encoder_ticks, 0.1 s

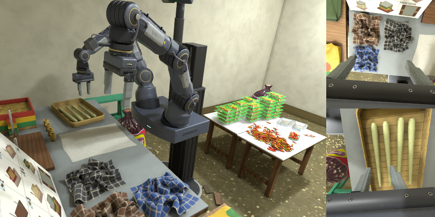R joints 16 15 13 107 -27 60 -86, 420 -296 912, 0 0 -100, 100 9 0, 40. L joints 9 36 -3 23 -17 110 -20, 558 417 1152, 10 0 -99, 0 -100 0, 110. Torso joints 446. Base. Camera 836 997 1390, -57 -72 -39, -80 59 7
2234,2217,2190,3263,1739,2728,1075,40,2150,2462,2016,2307,1850,3295,1824,110,446,0,0,2048

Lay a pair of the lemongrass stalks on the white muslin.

2236,2225,2186,3270,1730,2709,1079,64,2150,2462,2016,2306,1850,3295,1824,110,446,0,0,2048
